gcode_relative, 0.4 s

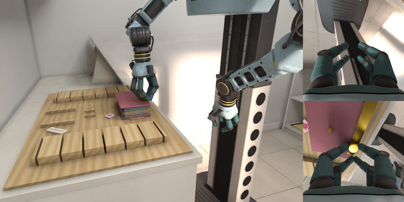R 337 -57 878, -4 8 -100, -99 -15 2, 17, tips 19 -16 130, 19 17 130, -19 5 130, -19 -4 131. L 74 86 760, -31 -35 -88, 22 -93 29, 19, tips 19 18 131, 19 -18 131, -19 -18 131, -19 18 131. Base. Camera 666 633 1140, -43 -84 -34, -89 46 -2

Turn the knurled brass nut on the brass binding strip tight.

T1 G91 G1 X1.7 Y0.2 Z-0.6 A-0.1 B-0.1 C-5.6 S1.0
T1 M100 (thumb) 0.9 5.5 -6.8
T1 M100 (index) 0.0 -6.7 -12.9
T1 M100 (middle) 0.0 -4.6 -14.7
T1 M100 (ring) 0.0 4.9 -14.7
T2 G91 G1 X0.0 Y0.0 Z0.0 A0.0 B0.0 C0.0 S19.9
